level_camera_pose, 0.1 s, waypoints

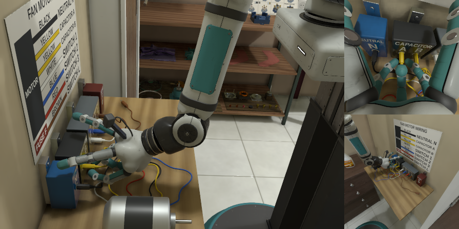R -147 508 570, -83 55 9, 43 55 71, 88, tips 0 -119 127, 112 -36 129, 9 14 147, 12 -17 93, -16 -4 147. Base. Camera 556, 4 53 85, 100 -7 0
R463627392417555509543555571088t500500500i500500500m500500500r500500500l500500500 B500500500

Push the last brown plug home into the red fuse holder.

R465625392417555509544555571088m501501500r501500501l499499500 B501500500
